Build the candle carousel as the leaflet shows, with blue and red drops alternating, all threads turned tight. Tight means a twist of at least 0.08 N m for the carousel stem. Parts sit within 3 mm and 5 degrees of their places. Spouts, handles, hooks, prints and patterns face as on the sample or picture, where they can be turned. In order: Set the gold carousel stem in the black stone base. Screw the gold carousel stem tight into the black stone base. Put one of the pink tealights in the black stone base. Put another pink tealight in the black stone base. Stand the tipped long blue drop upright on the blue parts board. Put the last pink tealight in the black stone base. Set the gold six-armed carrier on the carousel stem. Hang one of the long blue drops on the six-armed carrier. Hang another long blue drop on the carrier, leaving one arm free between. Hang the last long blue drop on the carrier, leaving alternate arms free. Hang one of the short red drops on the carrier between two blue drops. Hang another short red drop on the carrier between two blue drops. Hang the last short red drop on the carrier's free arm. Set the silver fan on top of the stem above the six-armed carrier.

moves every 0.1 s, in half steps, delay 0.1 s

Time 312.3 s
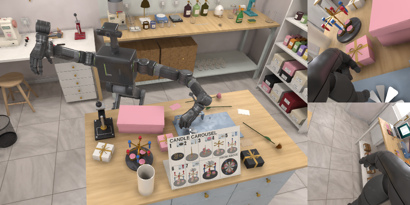C541 R348678527500600500479500402096t515488623i521606624m504606625r487607622l472604602e321686596 L559767499499600500586501552025t515481625i515425625m506457574r490460566l478461560e561729581

L548546522499494498500
L524538512
L507520505
hold
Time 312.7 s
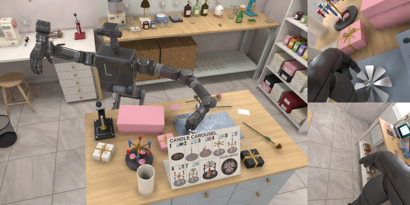C541 R348678527500600500479500402096t515488623i521606624m504606625r487607622l472604602e321686596 L568777503500600500584500554025t515481625i515425625m506457574r490460566l478461560e563730584

L498498501
hold
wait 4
L496496500
hold
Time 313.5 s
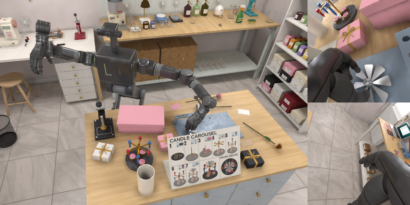C541 R348678527500600500479500402096t515488623i521606624m504606625r487607622l472604602e321686596 L569777503500600500584500554025t515481625i515425625m506457574r490460566l478461560e563730584

L498496501
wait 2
L497508504t500494500i500504500
L496520505
L498524505i500504500
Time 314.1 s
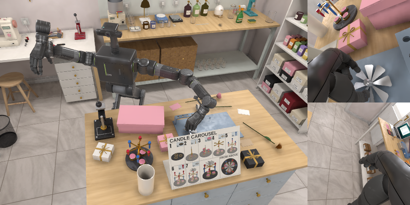C541 R348678527500600500479500402096t515488623i521606624m504606625r487607622l472604602e321686596 L568778503500600500584500554024t515480625i515425625m506457574r490460566l478461560e563730584

L497520504t500495500i500504500
L498512501t500496500i500504500
Lt500495500i500504500
Lt500495500i500504500
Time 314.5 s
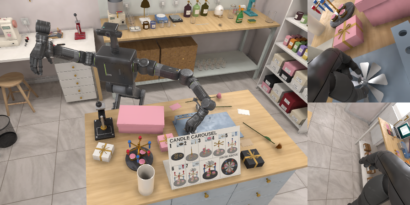C541 R348678527500600500479500402096t515488623i521606624m504606625r487607622l472604602e321686596 L568782503500600500584500555014t515473625i515430625m506457574r490460566l478461560e563731585

Lt500495500i500504500
Lt500496500i500505500
Lt500495500i500505500
Lt499495500i500505500
